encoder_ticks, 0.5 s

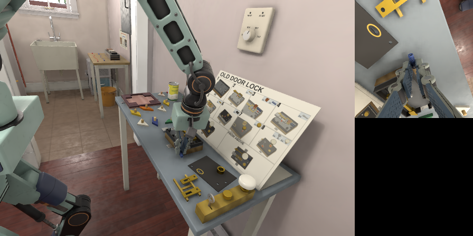R joints 24 43 16 102 7 38 -102, 526 -30 48, 3 26 -97, -99 10 0, 9. Torso joints 347. Base. Camera 308 -491 429, 34 82 -46, 94 -34 9
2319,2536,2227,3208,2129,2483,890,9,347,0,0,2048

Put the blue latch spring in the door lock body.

2304,2512,2234,3167,2118,2547,901,0,347,0,0,2048
